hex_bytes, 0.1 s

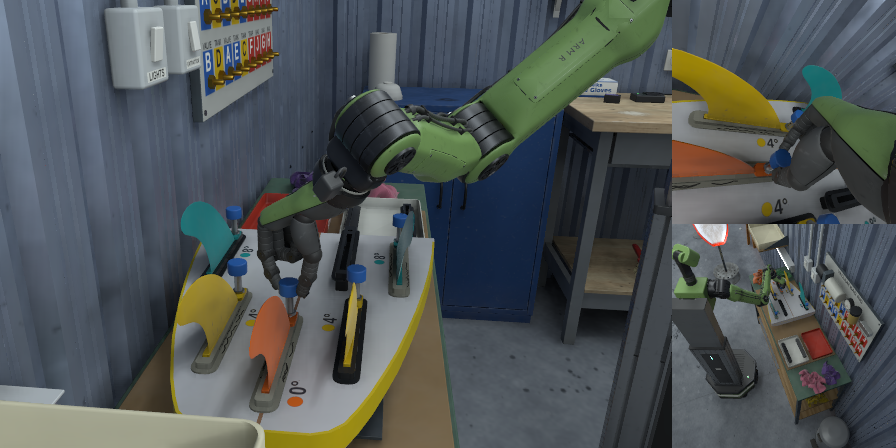R -51 327 640, 0 100 0, -81 0 58, 9, tips 13 30 124, 16 66 126, 6 44 69, -10 42 61. Base. Camera 485, 0 36 93, 100 -1 0

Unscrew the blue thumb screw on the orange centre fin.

800800800800800800FFF7DE8118028087F3800800800800800800800800800800
